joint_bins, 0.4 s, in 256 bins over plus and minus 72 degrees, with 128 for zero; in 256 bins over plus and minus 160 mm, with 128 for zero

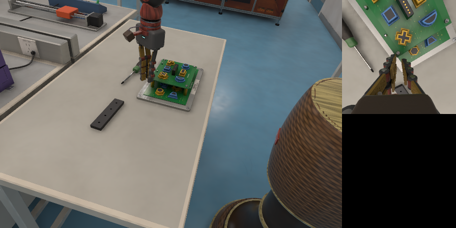R joints -1 35 28 77 0 41 112, 684 11 72, 0 -1 -100, -93 36 0, 13. Torso joints 261. Camera 335 660 531, 27 -71 -65, -90 -43 11

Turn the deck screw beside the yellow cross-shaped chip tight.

132 128 128 128 128 128 124 25 128
